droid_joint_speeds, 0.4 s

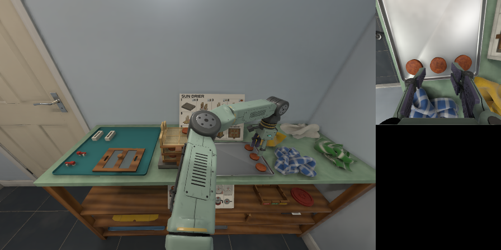R joints 4 107 98 68 71 89 -154, 724 -381 72, 0 1 -100, 99 -11 0, 57. Torso joints 611. Base. Camera 245 -2 540, 84 -2 -55, -2 -100 0

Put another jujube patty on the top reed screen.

[-0.02, -0.16, 0.02, 0.09, 0.14, -0.11, -0.06, 0.52, 0.001, 0.000, 0.000, 0.000]
